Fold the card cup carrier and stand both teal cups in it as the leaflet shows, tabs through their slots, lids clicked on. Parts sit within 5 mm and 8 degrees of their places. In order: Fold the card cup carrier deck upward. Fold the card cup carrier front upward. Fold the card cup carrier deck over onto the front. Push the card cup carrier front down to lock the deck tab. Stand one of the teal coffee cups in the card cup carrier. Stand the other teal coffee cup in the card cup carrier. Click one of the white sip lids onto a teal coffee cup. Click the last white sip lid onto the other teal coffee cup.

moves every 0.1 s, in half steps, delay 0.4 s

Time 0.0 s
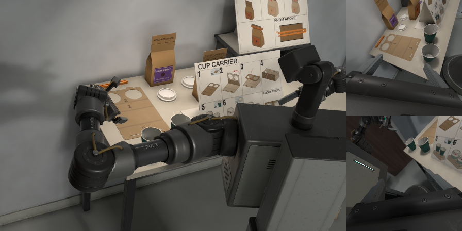C537 R631738581415547475494539592110e740742588 L482747570532561572563544435110e475710457

hold
Re511486495
Re525466489
Re537446482
Re534442483
Re532438483
Re525444486
Re523442485
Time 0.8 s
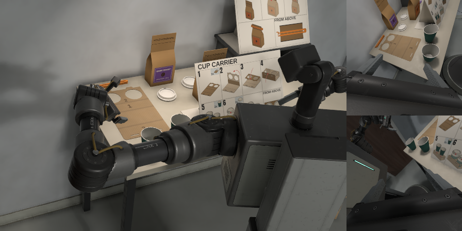C537 R631738581415547475494539592110e744736586 L482747570532561573563544435110e475710457

Re519442484
Re518444486
Re510444485
Re509446487
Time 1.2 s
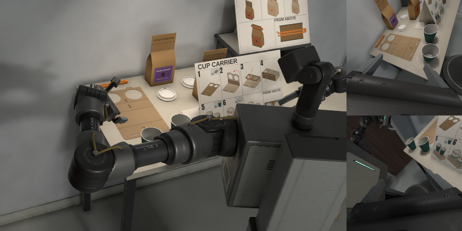C537 R631738581415547475494539592110e749724583 L482746570532561573563544435110e475710457

Re504448488
Re501448488
Re499442487
hold
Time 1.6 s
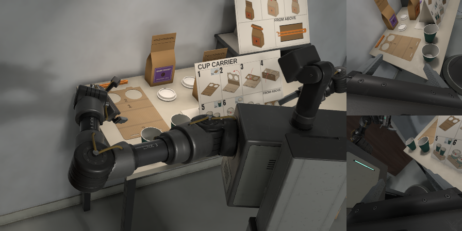C537 R631738581415547475494539592110e752712580 L482747570532561573563544435110e475710457

Re498482496
hold
hold
hold
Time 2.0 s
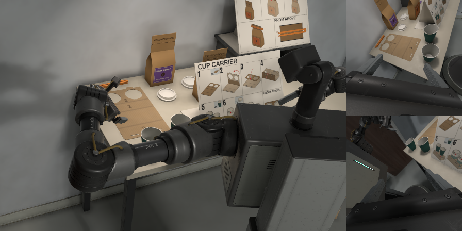C537 R631738581415547475494539592110e752702578 L482747570532561573563544435110e475710457

hold
R500492500e500490500 L500492500e500492500
R500478500e500474500 L500478500e500478500
R500460500e501460498 L500460500e500462500
R501450498e501454498 L501448498e500456500
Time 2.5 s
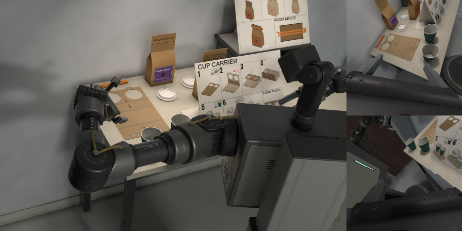C537 R631738581415547475494539592110e752702578 L482747570532561573563544435110e475710457

R500444500e501452498 L501444498e500452500
R502452501e500454500 L500450500e500452500
R500456500e500454500 L500456500e500454500
R500462500e500458500 L500464500e500458500
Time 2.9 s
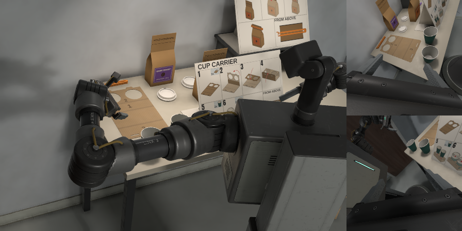C537 R631731581415546475494539592110e752695577 L482739570532561572563544435110e475704457

R500476500e499468502 L500476500e500468500
Re502484501
hold
hold
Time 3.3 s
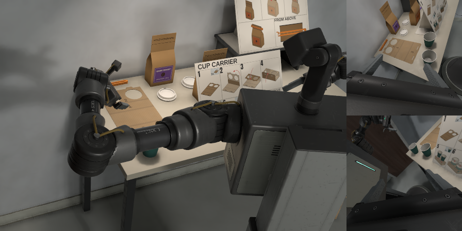C537 R631721581415547475494539592110e752685577 L482730570532561572563544435110e476695457

hold
hold
B499500503
B498500511
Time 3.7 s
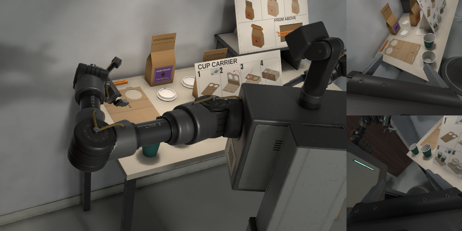C537 R631720581415547475494539592110e752684578 L482729570532561572563544435110e475692457

B495500523
R498498499 L500500497 B492500535
B489500546
R498498496 L499498494 B487499556
L498498496 B485499565
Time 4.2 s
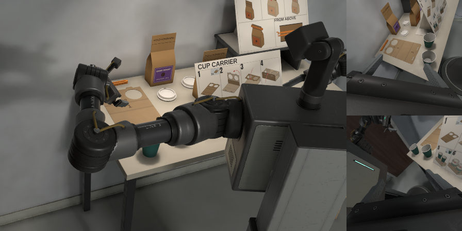C537 R630720581416546473492539592110e749684581 L481729567531561573564544437110e477692452

R499500499 B484499572
B483499575
L502500499 B482499580
B482499580
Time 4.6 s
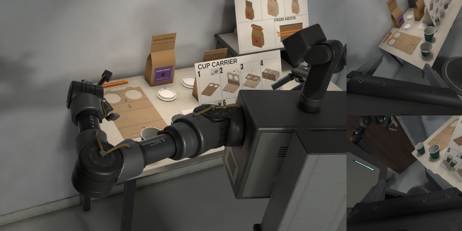C537 R617720577420547461479539590110e735683595 L473729541520561577572544446110e486692424

B482499581
B482499577
B483499571
B485499565
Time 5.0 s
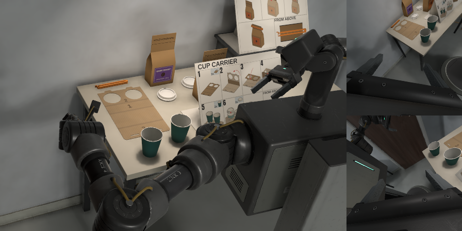C537 R600720567431547445460539583110e710683611 L467729501503561579582544464110e507692389

B487499558
L499500503 B489499546
L499500504 B492499536
B495500524
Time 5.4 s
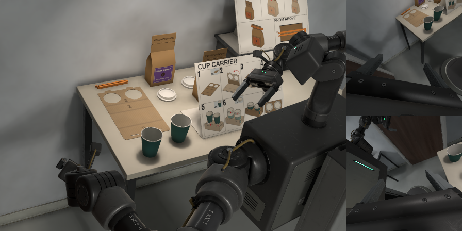C537 R586720554445547431443539572110e684683621 L471729460485561578588544483110e533692361

R501500504 L499500504 B497500511
L497500507
hold
hold
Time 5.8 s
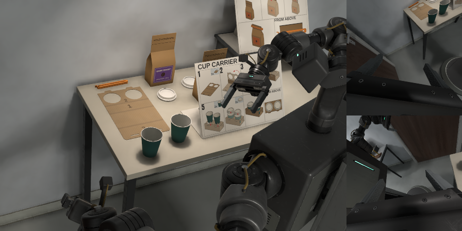C537 R579720545454547424434539564110e670683624 L477729437475561576590544494110e549692349

hold
hold
B502500500
B509500500
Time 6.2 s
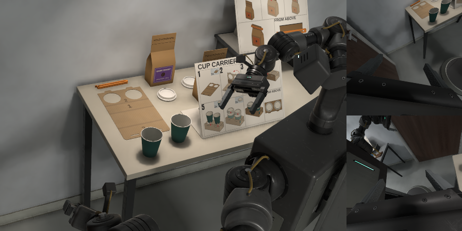C537 R579720545455547424433539563110e670683624 L478729436474561575590544495110e549692348

B522500501
B537500501
B549500501
B557500501
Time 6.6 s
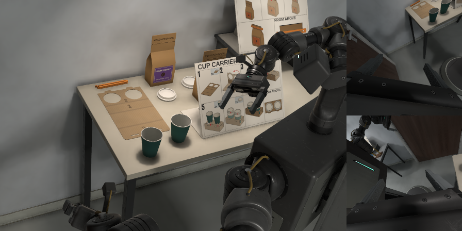C537 R579720545455547424433539563110e669683625 L477729436474561575590544495110e548692349

B561500501
B564500501
B561500501
B553500501
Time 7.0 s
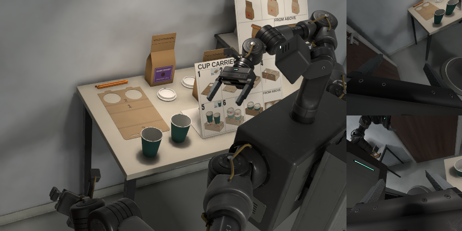C537 R562720561455547424433539563110e655683639 L461729452474561575590544495110e535692362

B543500501
B531500500
B516500500
hold
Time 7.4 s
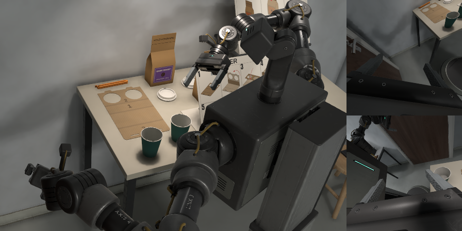C537 R546721577456546423433540563110e637683656 L445729467474561575590543496110e518692380

hold
hold
hold
hold
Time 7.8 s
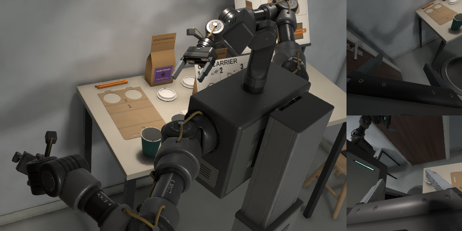C537 R540720583456546423433540563110e631683663 L439729473474561575590543496110e512692386

hold
hold
R498500502500502500500 L503502504500502500460
R485512517501508496500 L510512531499508496460
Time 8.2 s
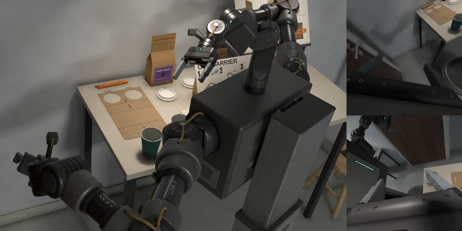C537 R541720582456547423433539563110e631683662 L440729473474561575590544496110e512692386

R472524534503516493500 L518524562500514492460
R460536547506524489500 L527538595499522486460
R455542552507532486500 L535546615500526482460
R452550558507538484500 L537548625500530482460
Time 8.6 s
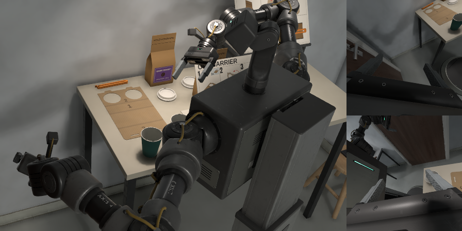C537 R540721583454547425435540565110e631684662 L441730475476561576590543494097e510692386

R451556563509542482500e475494499 L540546627500530482460
R448556567509542482500e467492498 L539544625500530482460
R445554572509542482500e461488498 L539542627500530482500
R443554574508544480500 L538542627501530484500
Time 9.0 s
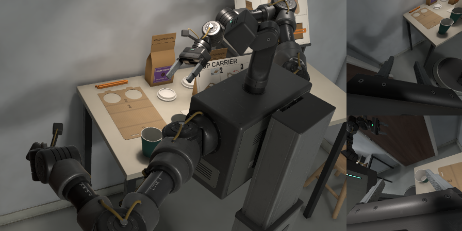C537 R531729594445555437453542578110e628685663 L447738497497563578592533478040e490694393

R443552574511544482500 L538542627501528484500
R445552574511542482500 L537542625500528482500
R447552574509542482500 L537542623500530482500
R447552574509544482500 L537540623500530482500e420544642
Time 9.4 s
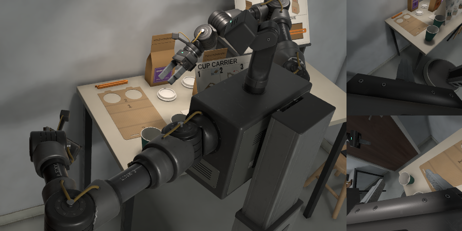C537 R519742610437567461488541590110e621683663 L457748526524561575587520456000e465701411

R447552574511544482500 L534540622501528484500
R449552573511542482500 L537540623501530484500
R451554573508542480500e415496474 L536542621499528484500
R453556571508544480500e410500469 L535544624499522486500
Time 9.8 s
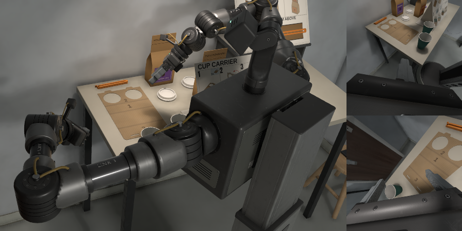C537 R508753625438577484521535591110e608682661 L464757551547557568578508438000e446711437

R452556569511542482500e409508465 L532544622500514492500
R456560566511542482500e404522460 L532546622
R458560565511542482500e407526455 L530548622
R461564561509544482500e406536449 L530552622
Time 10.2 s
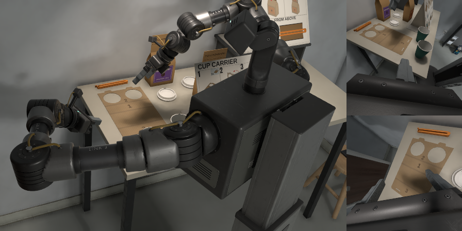C537 R498764640448585506551525582110e591682657 L472766576565551557566500425000e439719469

R465568558509542482500e403546442 L530556622
R472564546509536484500 L532562618
R482556534507530486500 L532566610
R490544522506524491500 L529562586
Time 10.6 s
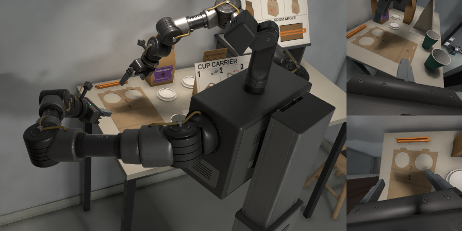C537 R491775652462590523573514567110e572688648 L478775598566550556564500423000e442726497

R495536515505520493500 L524552560
R496526509503514495500 L515538534
R499518504503508495500 L507524513
L501512504
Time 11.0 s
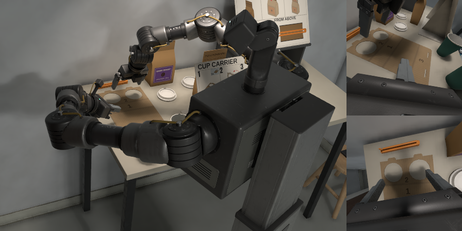C537 R487787660477591534587503549110e558697638 L485787620567550555564500423000e452732520

R500502498
L500500500500500500500
hold
hold
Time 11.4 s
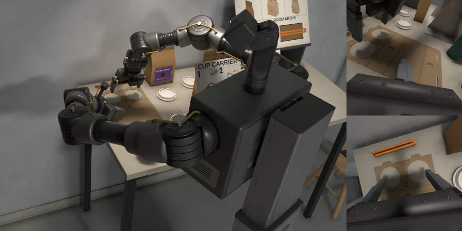C537 R486791661483591537590500543110e553702634 L487793625566550556565500424000e456735526

R499518496491500496500 L496514501
R498538492482500491500 L494528499500498500500
R502544489480500492500 L496534499
R504538487482498493500 L498530498
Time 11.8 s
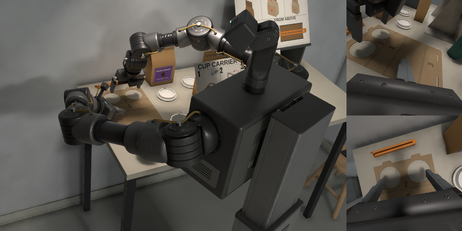C537 R486791661483591537590500543110e553702634 L487793625566550556565500424000e456735526

R506528487 L500530500
R507522486495500497500 L502530500
R506514489 L501532496
R504512491 L499532496
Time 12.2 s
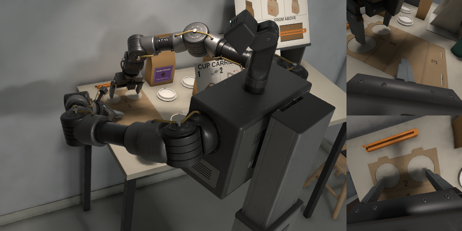C537 R486799660488596525590500544110e550708630 L486799625566550557565500424000e458738527

R501510494500500500500
R502508491
R502500491
R502492491
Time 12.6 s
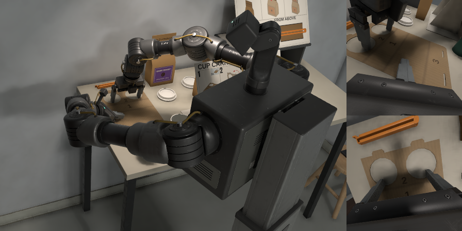C537 R488801657488596524590500544110e550710630 L487799625566548558565502424000e460739528

R502478489
R502470487
R503468485
R503472485
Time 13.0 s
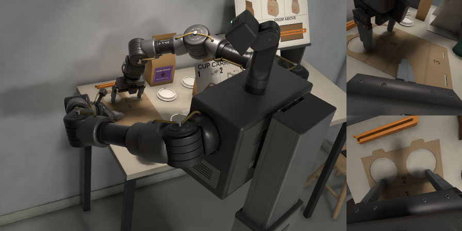C537 R488800657488596525590500544110e551709631 L487799626566547558565501424000e459739528

R498494498
R489520516
R486540523
R487544519
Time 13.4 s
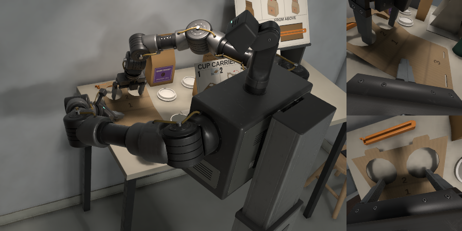C537 R489794655488596524590500544110e553704633 L487799625566547558565501424000e460739528

R495534507
R501516496
R502504491
R503500493
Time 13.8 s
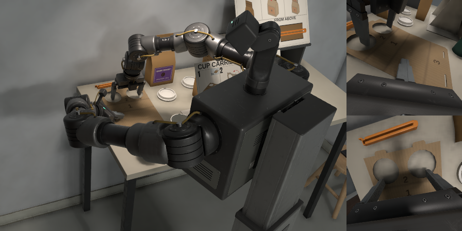C537 R487800657489597523590500544110e550709630 L487799625566547558565502424000e460739528

R503494493
R503486493
R502478491
R504472487
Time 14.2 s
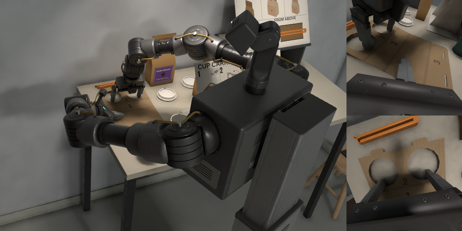C537 R488801657488596524590500543110e551710630 L487799625566547558565501424000e459739528

R507470482
R508468478
R509470476
R511474473
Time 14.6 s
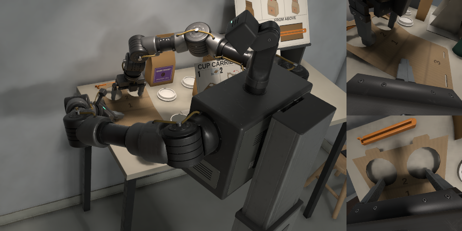C537 R489796656488596524590500543110e552706632 L487799625566547558565501424000e459739528

R513478471502498502500e513466512
R512482469511498504500e512468510
R514484469529498513500
R513488471545498520500
